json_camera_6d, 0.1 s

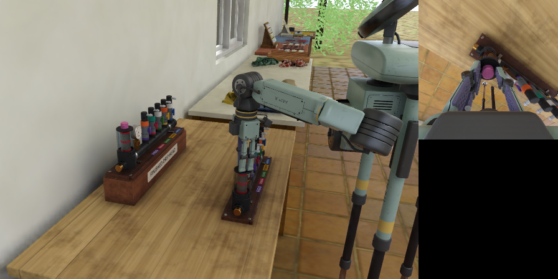R 105 71 1138, -2 93 37, -34 -36 87, 31. Base. Camera 1459, 2 -93 -36
{"arm": {"position": [0.105, 0.071, 1.138], "rotation": [-0.942, 0.106, -0.319, -0.336, -0.357, 0.872], "gripper": 0.031}, "base": [0.000, 0.000, 0.000]}

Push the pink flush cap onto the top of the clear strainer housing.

{"arm": {"position": [0.105, 0.060, 1.134], "rotation": [-0.942, 0.102, -0.321, -0.336, -0.352, 0.874], "gripper": 0.034}, "base": [0.000, 0.000, 0.000]}
